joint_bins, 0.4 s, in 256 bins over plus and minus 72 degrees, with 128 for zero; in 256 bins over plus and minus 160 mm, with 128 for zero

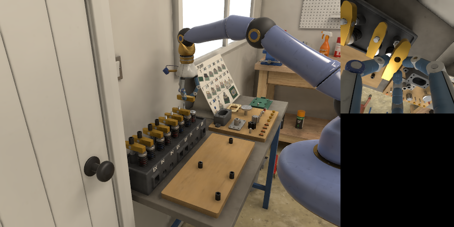R joints 12 54 -4 49 3 77 75, 662 -144 199, 0 -1 -100, 1 -100 1, 23, tips 0 -23 147, 15 9 145, -15 9 145. Torso joints 579. Base. Camera 141 823 594, 49 -77 -40, -85 -52 -3

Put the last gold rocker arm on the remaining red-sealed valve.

128 127 128 132 129 125 129 15 128 130 127 128 127 128 129 127 128 128 128 128 128
